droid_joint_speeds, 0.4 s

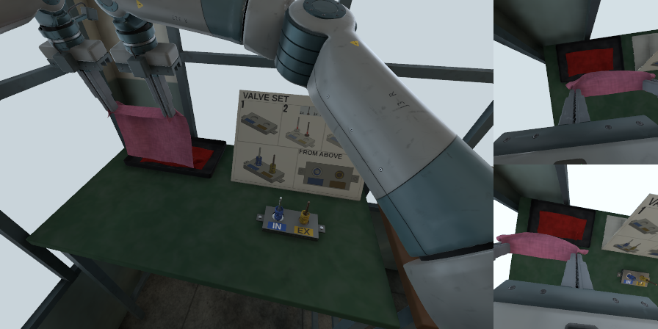R joints 110 -1 -90 63 -85 98 -93, 698 65 266, 19 -8 -98, -41 -91 0, 3. L joints 109 29 -93 66 100 -91 13, 771 224 264, 19 -9 -98, -41 -91 0, 2. Torso joints 620. Base. Head -13 41. Camera 139 -18 534, 74 -17 -65, -23 -97 0

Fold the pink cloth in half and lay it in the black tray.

[-0.10, 0.10, -0.16, 0.10, -0.28, -0.21, -0.03, 0.96, -0.18, -0.08, 0.03, -0.05, -0.17, 0.37, 0.02, 0.98, 0.000, 0.000, 0.000, 0.000, 0.00, 0.00]
